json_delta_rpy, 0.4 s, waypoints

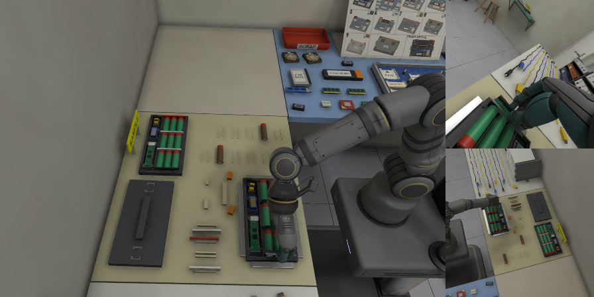R 402 190 850, 2 5 -100, -4 100 5, 0, tips 13 32 104, 20 46 105, 5 44 105. Base. Camera 566 480 1558, -3 -64 -76, -100 0 4

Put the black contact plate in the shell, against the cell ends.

{"arm": {"position": {"x": 0.0, "y": -0.3, "z": -8.8}, "rotation": {"roll": 0.0, "pitch": -0.3, "yaw": 1.1}, "thumb": {"thumb_x": 1.0, "thumb_y": 7.6, "thumb_z": -3.3}, "index": {"index_x": -0.8, "index_y": -3.6, "index_z": -1.4}, "middle": {"middle_x": -0.3, "middle_y": -4.0, "middle_z": -2.0}}, "base": {"forward": 0.2, "left": -0.1, "turn_left": 0.0}}
